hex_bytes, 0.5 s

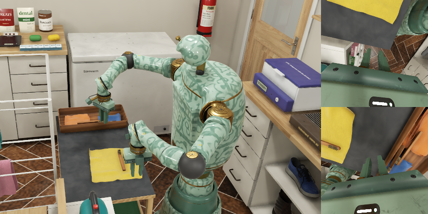R -204 1024 1597, 0 100 -1, -78 0 62, 19. L -15 1018 1199, 1 100 1, 96 -1 28, 22. Base. Camera 1132, 4 50 87, 100 -8 0

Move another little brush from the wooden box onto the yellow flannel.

6F4B2F8007F07FEB8AD40800800800800800800CD4800800800
